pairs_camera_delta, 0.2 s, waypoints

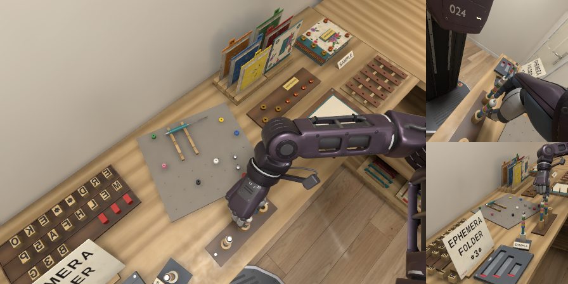R 77 160 582, 11 56 82, -73 60 -31, 15, tips 12 20 105, 12 59 106, 6 37 62, -8 34 55, -19 34 49. Camera 737, 3 -43 -90

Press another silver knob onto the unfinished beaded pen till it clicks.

position x=-8 y=-12 z=+2 grip=+1 thumb thumb_x=+0 thumb_y=-1 thumb_z=+0 index index_x=+0 index_y=+0 index_z=+0 middle middle_x=+0 middle_y=+0 middle_z=+0 ring ring_x=+0 ring_y=+0 ring_z=-1 little little_x=+1 little_y=-1 little_z=+0
